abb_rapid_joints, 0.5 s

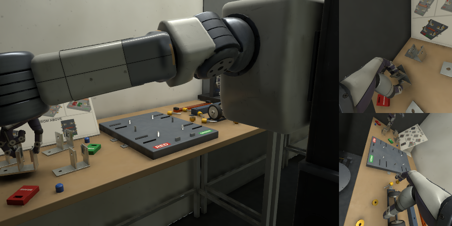R joints 54 88 -48 125 109 -62 -29, 404 -293 992, 1 0 -100, 47 88 0, 96, tips 15 -12 123, 24 105 124, 6 106 125, -10 40 66, -21 39 60. L joints 47 78 -54 111 44 -92 98, 480 500 893, 0 -1 -100, -39 -92 1, 36, tips 15 -21 124, 23 -72 125, 6 -72 125, -10 -40 62, -21 -40 56. Torso joints 658. Base. Camera -287 601 1164, 76 -60 -25, -62 -78 -2
T_ROB_R: MoveAbsJ [54.3,88.2,-48.0,124.9,109.4,-62.5,-29.0], vmax, fine, tool0;
T_ROB_R: g_MoveTo 96.0;
T_ROB_R: Set_thumb [15.1,-12.3,123.0];
T_ROB_R: Set_index [23.9,105.4,124.4];
T_ROB_R: Set_middle [5.9,106.3,125.3];
T_ROB_R: Set_ring [-9.7,39.9,66.3];
T_ROB_R: Set_little [-21.3,38.6,59.8];
T_ROB_L: MoveAbsJ [46.9,78.3,-53.8,111.1,43.9,-92.0,97.7], vmax, fine, tool0;
T_ROB_L: g_MoveTo 36.1;
T_ROB_L: Set_thumb [15.1,-20.7,124.2];
T_ROB_L: Set_index [23.4,-71.9,125.5];
T_ROB_L: Set_middle [6.3,-71.8,125.3];
T_ROB_L: Set_ring [-9.7,-40.2,62.1];
T_ROB_L: Set_little [-20.9,-39.7,56.2];
Set_torso [658.0];
Set_base [0.0,0.0,0.0];

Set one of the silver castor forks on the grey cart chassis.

T_ROB_R: MoveAbsJ [54.3,88.1,-48.0,124.9,109.4,-62.5,-29.0], vmax, fine, tool0;
T_ROB_R: Set_thumb [14.9,-12.0,123.1];
T_ROB_R: Set_index [23.6,105.5,124.3];
T_ROB_R: Set_middle [5.5,106.3,125.3];
T_ROB_R: Set_ring [-9.7,39.9,66.8];
T_ROB_R: Set_little [-21.1,38.8,59.9];
T_ROB_L: MoveAbsJ [52.6,77.0,-49.6,116.9,50.5,-83.2,68.7], vmax, fine, tool0;
T_ROB_L: g_MoveTo 21.4;
T_ROB_L: Set_thumb [17.7,-51.4,115.1];
T_ROB_L: Set_index [22.4,-55.9,121.1];
T_ROB_L: Set_middle [6.2,-55.9,120.1];
T_ROB_L: Set_ring [-9.6,-41.1,57.5];
T_ROB_L: Set_little [-20.8,-39.7,52.8];
